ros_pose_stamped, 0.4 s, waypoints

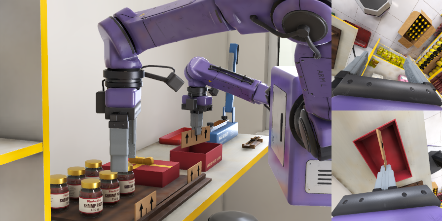R 310 -693 956, 0 1 -100, -85 52 0, 2. L 426 252 1076, 0 0 -100, 0 100 0, 94. Base. Camera 294 1179 1290, 6 -99 -14, -100 -7 1
right_pose: {position: {x: 0.3098, y: -0.6925, z: 0.9565}, orientation: {x: -0.490, y: 0.872, z: 0.002, w: 0.002}}
right_gripper: {position: 0.0020}
left_pose: {position: {x: 0.4262, y: 0.2525, z: 1.0760}, orientation: {x: 0.000, y: 1.000, z: 0.000, w: 0.000}}
left_gripper: {position: 0.0940}
base: {forward: 0.0000, left: 0.0000, turn_left: 0.000}

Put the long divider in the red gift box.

right_pose: {position: {x: 0.3068, y: -0.6963, z: 0.9293}, orientation: {x: -0.529, y: 0.848, z: 0.003, w: -0.002}}
right_gripper: {position: 0.0000}
left_pose: {position: {x: 0.4262, y: 0.2523, z: 1.0761}, orientation: {x: 0.000, y: 1.000, z: 0.000, w: 0.000}}
